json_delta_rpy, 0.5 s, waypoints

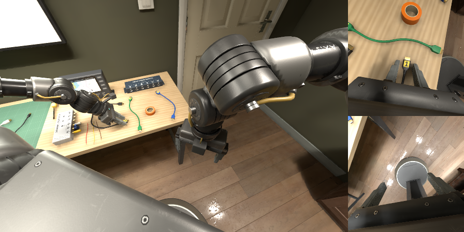R 316 24 931, 0 0 -100, 0 -100 0, 110. L 428 441 770, 36 -36 -86, -70 -72 0, 34. Camera 122 28 1315, 61 23 -76, 36 -93 0

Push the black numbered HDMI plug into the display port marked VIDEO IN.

{"right": {"position": {"x": 0.0, "y": -0.2, "z": 0.0}, "rotation": {"roll": 0.0, "pitch": 0.0, "yaw": -0.1}}, "left": {"position": {"x": 0.9, "y": -0.5, "z": -2.6}, "rotation": {"roll": 0.0, "pitch": -0.1, "yaw": 0.1}, "grip": 0.00}}
